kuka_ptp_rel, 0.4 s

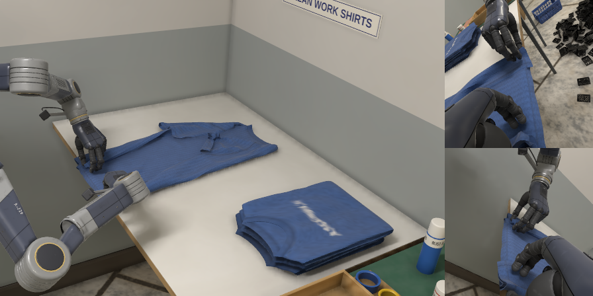R joints 61 52 -86 89 104 -61 -67, 461 -104 820, 7 37 -93, 18 91 37, 28, tips 15 29 123, 23 71 125, 6 71 125, -10 40 65, -21 40 56. L joints -41 98 119 93 -67 -84 -132, 470 100 824, 0 0 -100, -28 96 0, 34, tips 15 -22 124, 23 -70 125, 6 -71 125, -10 -41 63, -22 -40 57. Torso joints 510. Base. Camera -21 -1306 1692, 51 72 -47, 83 -55 7

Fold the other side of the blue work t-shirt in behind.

R: PTP_REL {A1 -0.47, A2 1.41, A3 -0.42, A4 0.75, A5 -1.41, A6 0.15, A7 2.15}
R: GRIP(38.6)
R: SET_thumb({thumb_x -0.2, thumb_y -5.0, thumb_z -0.2})
R: SET_little({little_x -0.2, little_y 0.0, little_z 1.2})
L: PTP_REL {A1 0.23, A2 -0.06, A3 0.52, A4 0.31, A5 1.07, A6 -0.32, A7 -1.01}
L: GRIP(32.0)
L: SET_thumb({thumb_x 0.1, thumb_y -1.4, thumb_z -0.1})
L: SET_index({index_x 0.6, index_y 1.1, index_z 0.3})
L: SET_middle({middle_x 0.4, middle_y 1.6, middle_z -0.3})
L: SET_ring({ring_x 0.0, ring_y 0.1, ring_z 1.1})
L: SET_little({little_x -0.3, little_y 0.1, little_z 1.4})
